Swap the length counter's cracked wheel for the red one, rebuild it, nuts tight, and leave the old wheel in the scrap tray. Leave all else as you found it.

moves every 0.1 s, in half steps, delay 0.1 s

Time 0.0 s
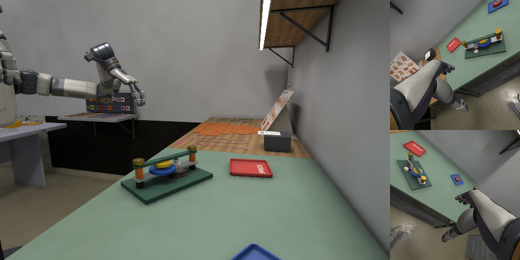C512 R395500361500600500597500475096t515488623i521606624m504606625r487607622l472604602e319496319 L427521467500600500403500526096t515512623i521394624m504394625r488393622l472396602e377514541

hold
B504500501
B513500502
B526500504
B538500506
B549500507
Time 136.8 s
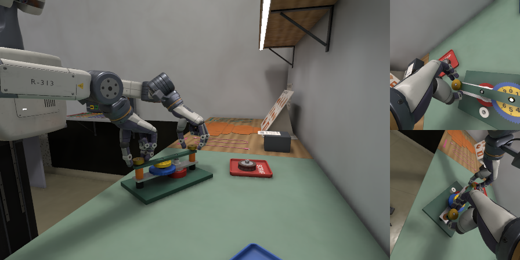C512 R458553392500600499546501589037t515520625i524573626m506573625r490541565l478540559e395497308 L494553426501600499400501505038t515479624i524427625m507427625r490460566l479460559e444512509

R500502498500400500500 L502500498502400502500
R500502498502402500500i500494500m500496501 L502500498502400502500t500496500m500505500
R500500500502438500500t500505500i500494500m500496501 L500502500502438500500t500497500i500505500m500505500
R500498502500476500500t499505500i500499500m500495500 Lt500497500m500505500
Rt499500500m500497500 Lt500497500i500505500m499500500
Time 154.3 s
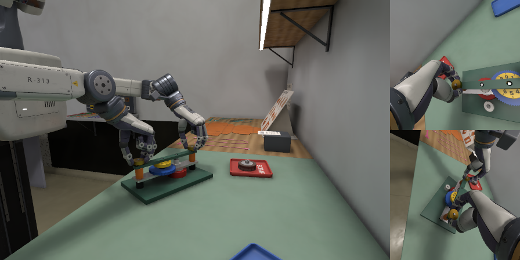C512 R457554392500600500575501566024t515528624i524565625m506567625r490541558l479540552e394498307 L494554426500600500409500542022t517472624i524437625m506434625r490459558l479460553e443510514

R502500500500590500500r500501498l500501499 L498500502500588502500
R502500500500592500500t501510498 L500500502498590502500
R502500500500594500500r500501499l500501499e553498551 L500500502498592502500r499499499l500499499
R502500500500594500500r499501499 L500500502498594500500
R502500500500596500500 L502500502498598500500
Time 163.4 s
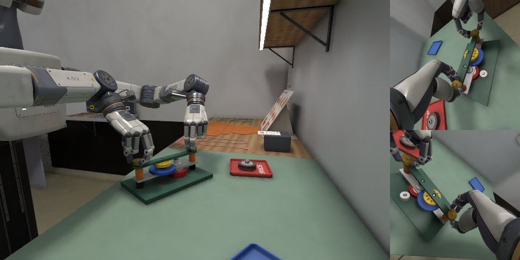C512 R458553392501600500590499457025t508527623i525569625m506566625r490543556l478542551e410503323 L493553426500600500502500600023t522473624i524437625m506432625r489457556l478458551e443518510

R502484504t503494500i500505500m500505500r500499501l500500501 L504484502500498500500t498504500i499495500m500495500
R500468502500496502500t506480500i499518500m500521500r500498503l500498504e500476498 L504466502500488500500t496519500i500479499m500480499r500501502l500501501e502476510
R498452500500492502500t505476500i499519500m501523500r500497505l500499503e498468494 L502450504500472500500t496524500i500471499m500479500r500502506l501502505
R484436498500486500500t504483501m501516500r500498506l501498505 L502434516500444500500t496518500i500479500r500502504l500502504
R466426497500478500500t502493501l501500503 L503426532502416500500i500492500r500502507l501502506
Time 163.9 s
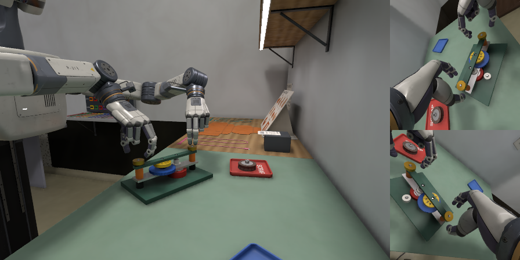C512 R458545392500600500592500460064t513507624i524586625m506587625r490541560l478540554e410499323 L494545427500600500489500599064t517492624i523413625m506414625r490458559l478460554e443513512

R446430494500472500500m500501501l500500503 L507430550500398500500m500499500
R432438492500470500500r500500502l500500502 L512436564500390500500t499500500r500501505l501500504
R430450490500472500500r500500502e457470461 L514450570500394500500l501500502
R438462490500476502500r500500502 L512460562498410500500l500500501
R452470491500482502500r500500502l501500501 L509472548500430500500
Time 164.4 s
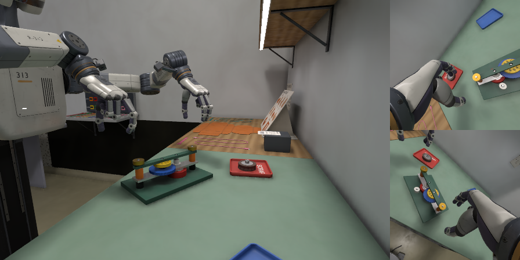C512 R443530390501600500598499482070t515504625i524589625m506589626r490540564l478540558e401492314 L497530442500600500416500555070t515496624i523410625m506411625r490460566l479461559e439503525

R466480495500488502500 L507480534500452500500
R482490498 L504490518500472502500
R494496498500498500500l500499501 L504496508
hold
R500500500 L500500500502500500500
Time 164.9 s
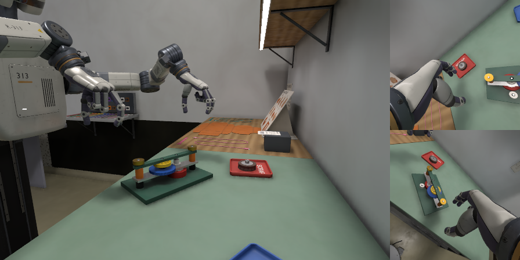C512 R437526389500600500599500490070t515504625i524589625m506589626r490540566l479539559e396489310 L498526448500600499404500527070t515496624i523410625m506411625r490460566l478461559e438500527

hold
hold
L500502500
hold
hold
hold
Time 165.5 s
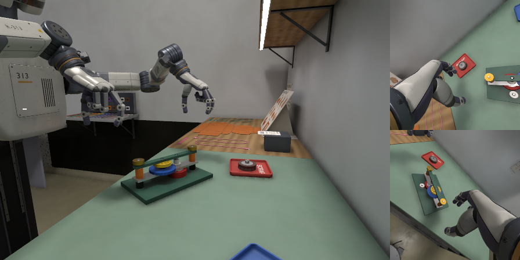C512 R437526389500600500599500490070t515504625i524589625m506589626r490540566l479539560e396489310 L498526448500600500404500527070t515496624i523410625m506411625r490460566l478461559e438500527

hold
hold
hold
hold
hold
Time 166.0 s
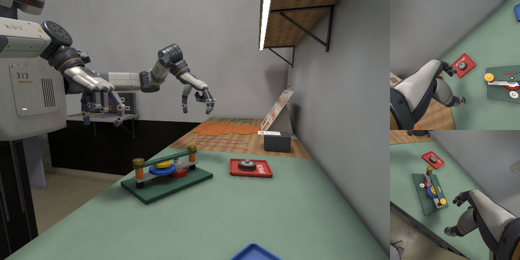C512 R437526389500600500599500490070t515504625i524589625m506589626r490540566l479539560e396489310 L498526448500600500404500527070t515496624i523410625m506411625r490460566l478461559e438500527

hold
hold
hold
hold
hold
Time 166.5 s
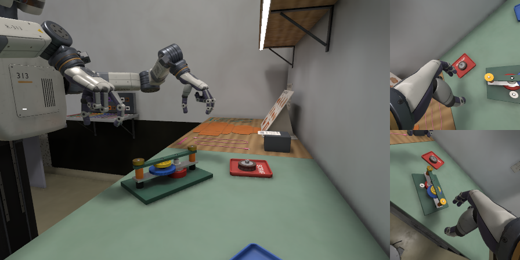C512 R437526389500600500599500490070t515504625i524589625m506589626r490540566l479539560e396489310 L498526448500600500404500527070t515496624i523410625m506411625r490460566l478461559e438500527

done
